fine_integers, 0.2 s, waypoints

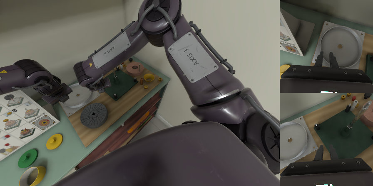R 575 22 962, 55 -5 -83, -8 -100 0, 20. L 579 251 963, 38 23 -90, 52 -85 0, 20. Base. Head -25 54. Camera 122 -29 1441, 52 -25 -82, -43 -90 0
57530,2151,96201,29781,-1126,9049,1993,57940,25122,96279,-28326,-7980,-6583,1987,0,0,0,-4413,9510

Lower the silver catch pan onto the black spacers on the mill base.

60670,4599,96180,30097,1079,9642,1993,59097,28029,94865,-27412,-7854,-8484,1987,-1,-12,0,-4408,9510
